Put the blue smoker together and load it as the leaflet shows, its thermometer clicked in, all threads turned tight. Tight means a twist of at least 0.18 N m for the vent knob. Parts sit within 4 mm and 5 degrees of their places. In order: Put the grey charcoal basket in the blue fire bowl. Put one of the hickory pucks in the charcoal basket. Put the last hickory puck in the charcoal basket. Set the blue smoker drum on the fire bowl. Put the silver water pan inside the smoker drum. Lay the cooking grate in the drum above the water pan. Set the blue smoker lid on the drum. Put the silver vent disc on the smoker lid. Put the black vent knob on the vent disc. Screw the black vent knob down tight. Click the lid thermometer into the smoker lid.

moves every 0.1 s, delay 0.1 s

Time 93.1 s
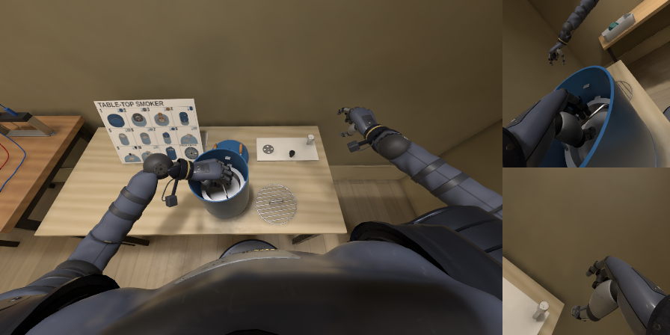C559 R586619372489582556484443580051t515503625i516592626m506544588r490538574l479538563e631581254 L474639316525597506406526476022t515472624i521434626m504434625r487433621l473432609e399616244 E490560

Rt500485498i505514498m498559537r496557549l493541547
Rm500545518r498558528l491562530
Rm501526502r501536507l494552506
Rm500511500r501517498l499528493
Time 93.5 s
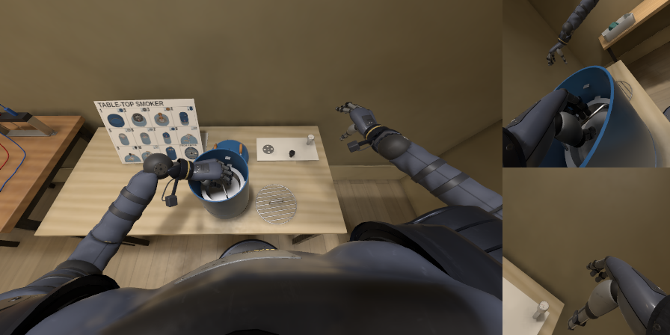C559 R586619372489582556484443580096t515488623i521606624m504599626r487597623l471594608e631581254 L474639316525597506406526476022t515472624i521434626m504434625r487433621l473432609e399616244 E490560

Rm500507500r500510498l501511494
R495503495t500508501i500492501m500489500r500494499l500490503 L500494500
R487509488499500500500t500516501i500488501m500489499r500489500 L500484500
R477517477498499501500t500515501i500487501m500489500r500488500l500488503 L500473500
